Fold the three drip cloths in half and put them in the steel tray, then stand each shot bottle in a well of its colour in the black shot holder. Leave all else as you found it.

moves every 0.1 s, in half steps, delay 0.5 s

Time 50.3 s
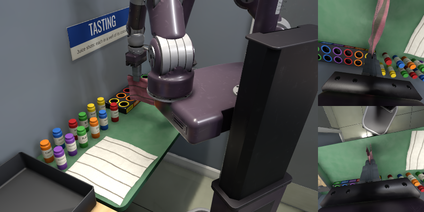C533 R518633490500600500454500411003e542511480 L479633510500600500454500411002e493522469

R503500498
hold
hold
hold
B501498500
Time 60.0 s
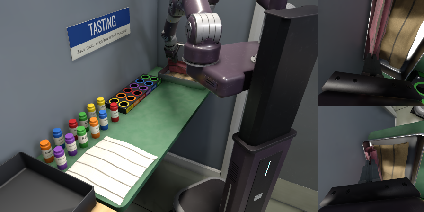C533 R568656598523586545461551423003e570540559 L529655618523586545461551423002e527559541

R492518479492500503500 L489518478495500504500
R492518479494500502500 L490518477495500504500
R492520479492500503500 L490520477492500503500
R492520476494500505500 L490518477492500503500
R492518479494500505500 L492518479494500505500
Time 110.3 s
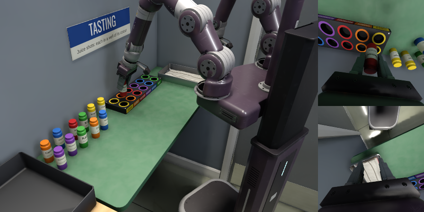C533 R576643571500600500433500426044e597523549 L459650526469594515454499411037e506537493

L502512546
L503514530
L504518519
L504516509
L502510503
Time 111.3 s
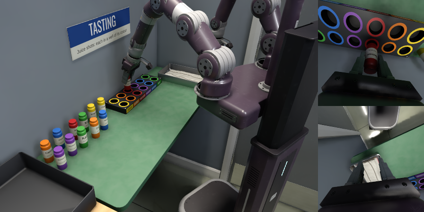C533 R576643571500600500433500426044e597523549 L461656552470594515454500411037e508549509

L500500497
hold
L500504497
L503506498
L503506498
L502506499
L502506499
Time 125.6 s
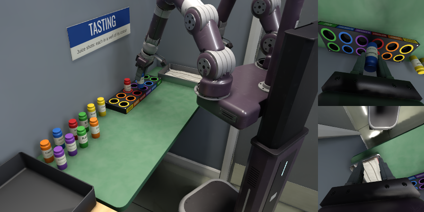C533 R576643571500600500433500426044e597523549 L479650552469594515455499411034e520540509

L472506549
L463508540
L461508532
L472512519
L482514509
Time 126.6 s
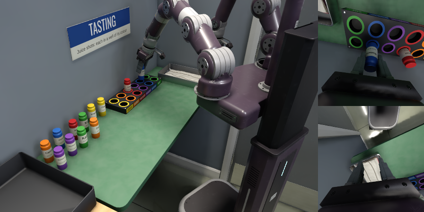C533 R576643571500600500433500426044e597523548 L477654580470594515455500411034e520557522

hold
hold
hold
L500498497
hold
hold
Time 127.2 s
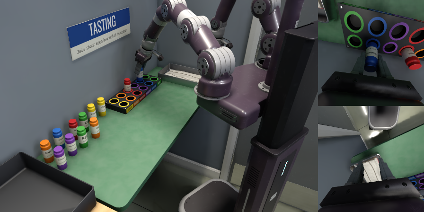C533 R576643571500600500433500426044e597523548 L475656581470594516455500411034e519560523

hold
L502498496
L504498495
L503500498
L502502499
L502506499
L500508497
L500510497
L503512498
L503514498
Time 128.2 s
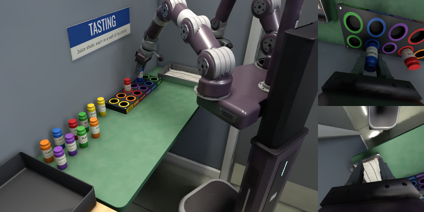C533 R576643571500600500433500426044e597523548 L475657580470594516454500411034e519560523

L502514499
L499510498
L500508497
hold
hold
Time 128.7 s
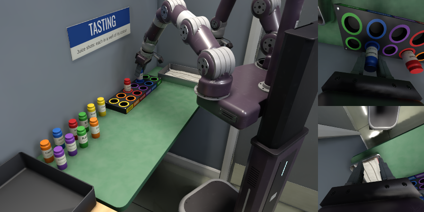C533 R576643571500600500433500426044e597523548 L475660580470594515455500411034e518562524

hold
L502498499500500500510
hold
hold
hold
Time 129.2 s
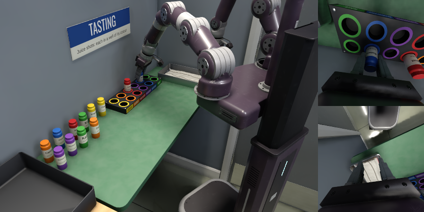C533 R576643571500600500433500426044e597523548 L475663580470594516454500411034e518564524

hold
hold
L502494496
L505488496
L506480495
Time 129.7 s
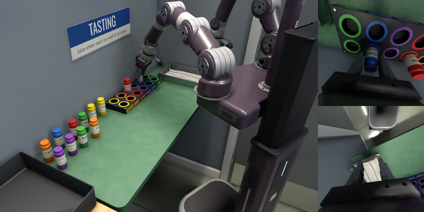C533 R576643571500600500433500426044e597523548 L475663580470594516454500411044e518564524

L510472493
L514460492
L516452491
L514440482
L510436470
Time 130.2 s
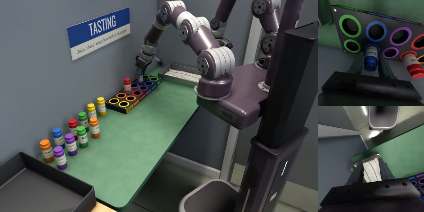C533 R576643571500600500433500426044e597523548 L476662580470594516454500411044e518563524

L504454459
L497480450
L488494441
L481498432
L474498422
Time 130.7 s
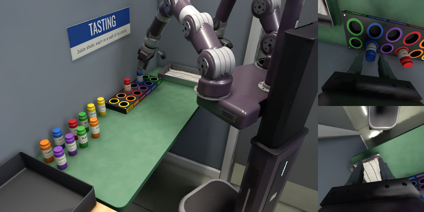C533 R576643571500600500433500426044e597523548 L479651578469594516454500411044e521553520

L472496416
L468496411
L465498406
L465498406
L465498406
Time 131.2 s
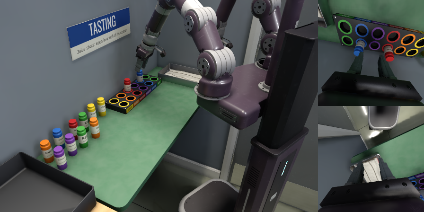C533 R576643571500600500433500426044e597523549 L477645564470594516454500411044e521542512

L465498406498500501500
L465498411
L468496414
L472496416
L475498424498498501500
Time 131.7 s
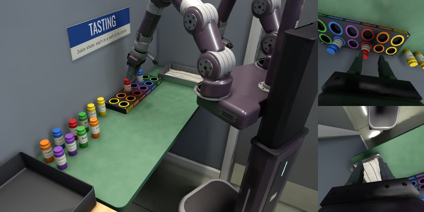C533 R576643571500600500433500426044e597523549 L468644539470594516454501411044e515535499

L477498432
L478496434498500501500
Re498500501 L479498433497500500500e490502460
Re498502501 L482500436e500510457
Re500502500 L481500432e505514451
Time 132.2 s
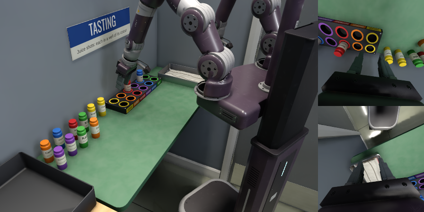C533 R576643571500600500433500426044e597523549 L459645515470594516454500411044e508531486

R503498500500500500500e497500502 L483504420e502516446
Re495500504 L481508414
R502500499 L479510416
L478510421
L480510430
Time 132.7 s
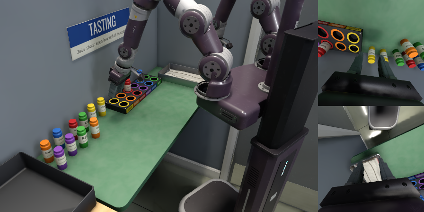C533 R576643571500600500433500426044e597524548 L454645498469594513455498411044e505531477

L480510437
L483508448
L484508459
L486510468
L489508478
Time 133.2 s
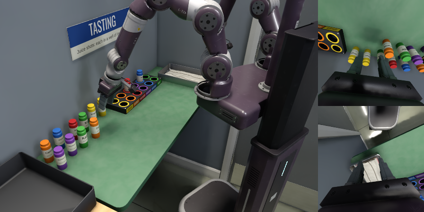C533 R576643571500600500433500426044e597524549 L447647477469594517454501411044e504536463

L495506486
L500502493
L500498497
hold
hold
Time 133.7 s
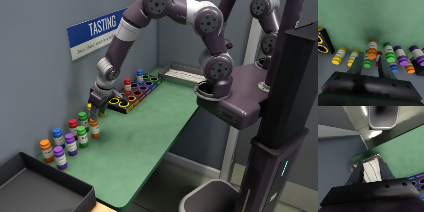C533 R576643571500600500433500426044e597524549 L441650463469594516454500411044e501540456

hold
hold
hold
L506498501
hold
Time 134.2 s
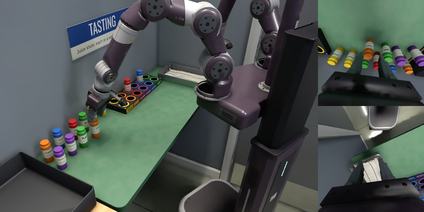C533 R576643571500600500433500426044e597524549 L440651461469594516454500411044e500541455

L503496500
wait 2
L504502502
L504504505
L502508509
L500514513
L497520510500498500500
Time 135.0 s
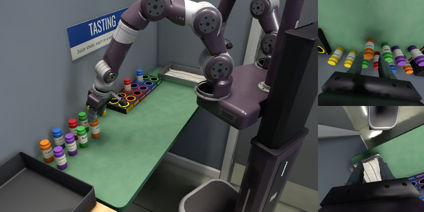C533 R576643571500600500433500426044e597524549 L440651462469594516454500411044e500541455

L495520504
L494520502500500500500
L495522504
L494522505
L494522505
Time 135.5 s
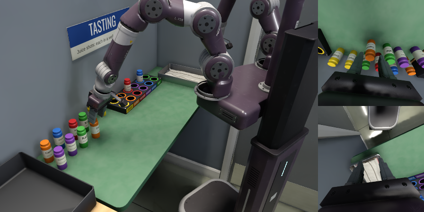C533 R576643571500600500433500426044e597524549 L440653464469594516454500411044e499543456

L495522504
L497522502
L497516502
L500510503
hold
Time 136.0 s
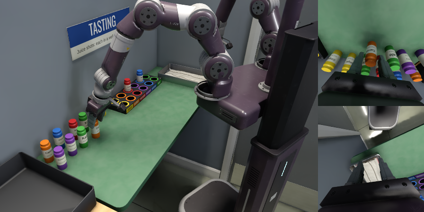C533 R576643571500600500433500426044e597524549 L437660465470594516454500411044e495549457

hold
hold
L502498499500500500497
hold
L503498500500500500497
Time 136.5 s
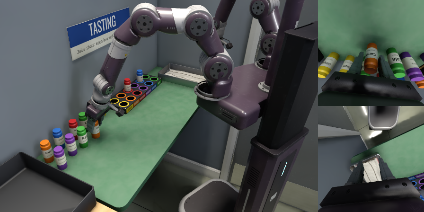C533 R576643571500600500433500426044e597524549 L436666466470594516454500411044e493554457

L503496500500500500497
L503496500500500500497
L504498499500500500497
hold
L502498499500500500497
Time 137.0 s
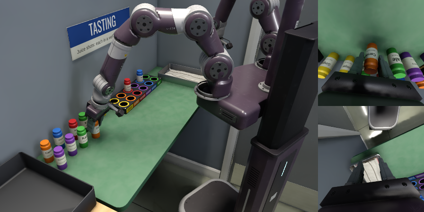C533 R576643571500600500433500426044e597524549 L436666466470594516454500411039e492554457

hold
hold
hold
hold
hold
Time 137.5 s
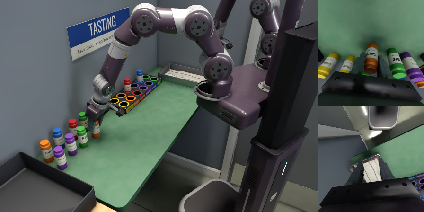C533 R576643571500600500433500426044e597524549 L436666466470594516454500411036e492554457

hold
L503492500
L503486500
L503472500498500501497
L503462500
L504460502501500502500
L506462508
L513466520
L521474534
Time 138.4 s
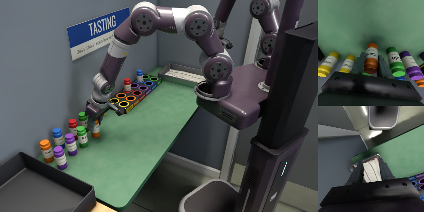C533 R576643571500600500433500426044e597524549 L436664466470594515454500411036e493553457

L527476550
L535478564
L540480573
L541484577
L543488580
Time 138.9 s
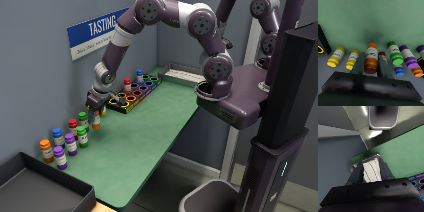C533 R576643571500600500433500426044e597524549 L438655469469594515455500411036e496545459

L542492579
L538494574
L535496569
L526496558
L519496548
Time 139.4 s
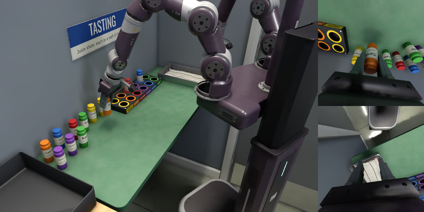C533 R576643571500600500433500426044e597524549 L447650488469594515455499411036e501538469

L518498541
L522500539
L520500537497500500500
Re498500501 L520498540496500498500e510504530
L518498544e518508524
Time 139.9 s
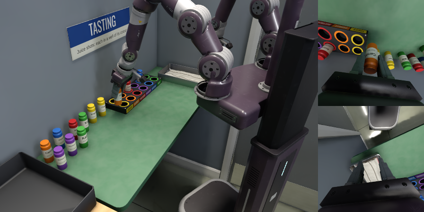C533 R576643571500600500433500426044e597524549 L456650506469594515455500411036e503534482

L527498552
L527494562
L509504558499500498500
L491506554500500497500
L476508548
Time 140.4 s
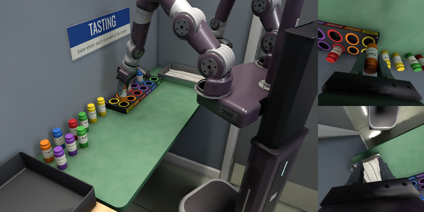C533 R576644571500600500433500426044e596523550 L460651517469594515455499411036e504534491

L466510541
L467512530
L478514517
L486514508
L492510503
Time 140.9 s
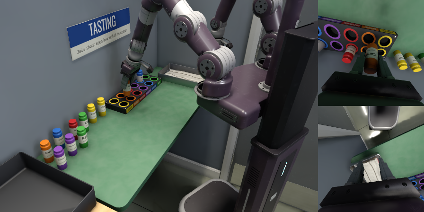C533 R576643571500600500433500426044e597524549 L461652533469594515455500411036e507538499

L499504498
L500500497
hold
hold
hold
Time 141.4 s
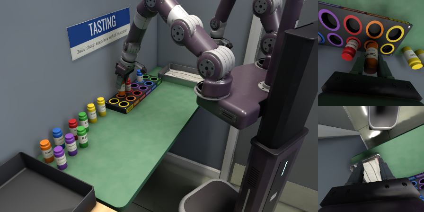C533 R576643571500600500433500426044e597524549 L454656539469594515455500411036e503545503

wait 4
L500498503
L498500507
L498500507499502498500
L499500508
L501498504502500499500
hold
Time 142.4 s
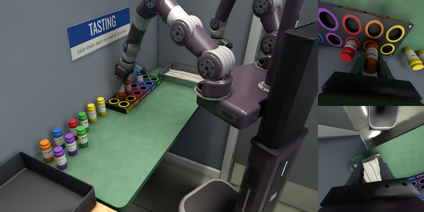C533 R576643571500600500433500426044e597524549 L454656539469594516455500411036e503546503

hold
L502498499
hold
L502500499
L500502497
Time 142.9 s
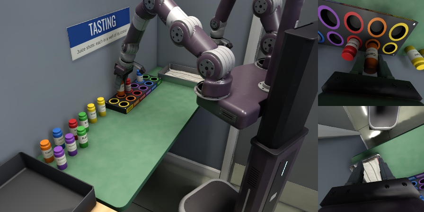C533 R576643571500600500433500426044e597524549 L453657541470594516454500411036e502548504

L500504497
L502506499500500503500
L502508499
L502510499
L502510499
L502510499
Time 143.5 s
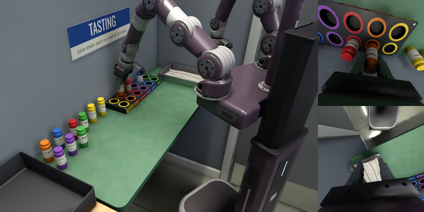C533 R576643571500600500433500426044e597524549 L453657541470594516454500411036e502548504

L502510499
L502510499
L502508499
L502508499
L502506499
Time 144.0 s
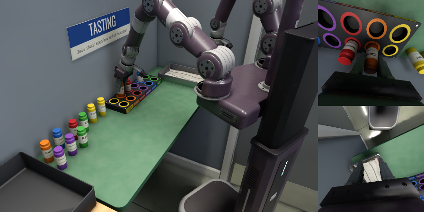C533 R576643571500600500433500426044e597524549 L453661541469594516454500411036e501550505

L503504498
hold
hold
hold
L502502499500500500508
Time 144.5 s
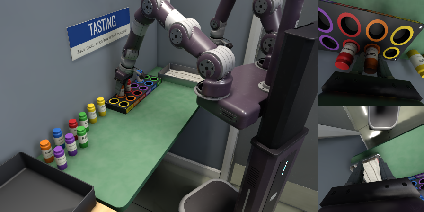C533 R576643571500600500433500426044e597524549 L453664541469594516454500411036e500552506

hold
hold
hold
hold
hold
L503492498
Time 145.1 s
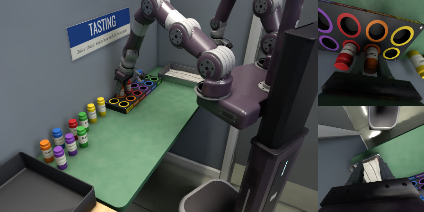C533 R576643571500600500433500426044e597524549 L453664541469594516454500411041e500553506

L505486496
L509478496
L512468493
L516456491
L517448490
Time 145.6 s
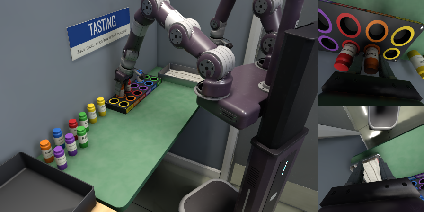C533 R576643571500600500433500426044e597524549 L453664541469594516454500411044e500553506

L517442480499500498500
L513440468
L504460455
L496482445
L488492434502500499500
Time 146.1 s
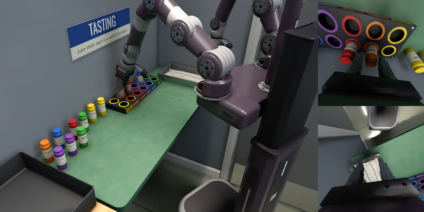C533 R576643571500600500433500426044e597524549 L455657540469594516454500411044e503546503

L482496426
L486498438
L494498469
hold
hold
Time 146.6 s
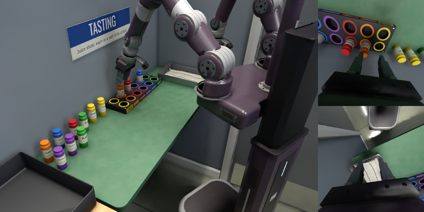C533 R576643571500600500433500426044e597524549 L456646530469594516454500411044e507536495

hold
hold
hold
L498498494498500501500
L489496486500500503500
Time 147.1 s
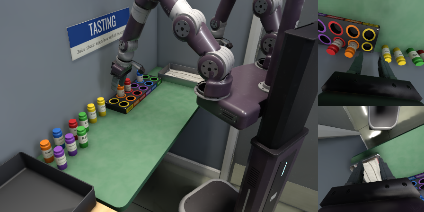C533 R576643571500600500433500426044e597524549 L453645518469594516454500411044e504534488

L478494474499498506500
L466492461500498510500
L453488448500498513500
L446486435500498513500
L443484425500498513500
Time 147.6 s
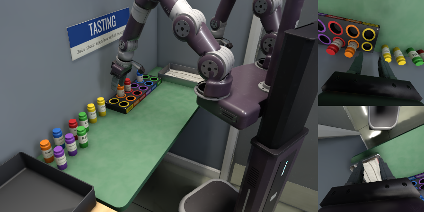C533 R576643571500600500433500426044e597524549 L453645517469594515454499411044e504534488

L449484419502498513500
L454484412501500512500
L463486408502500509500
L473490405502500503500
L489494403502502499500
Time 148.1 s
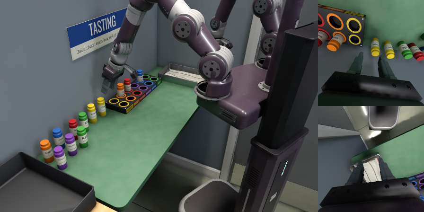C533 R576643571500600500433500426044e597524549 L442644506461591515456496410044e501534481

L502498403501504494500
L516502405501502492500
Re498500501 L527506412500500490500e509504448
L536508418498500487500e510502457
L540508430496500488500e510500460
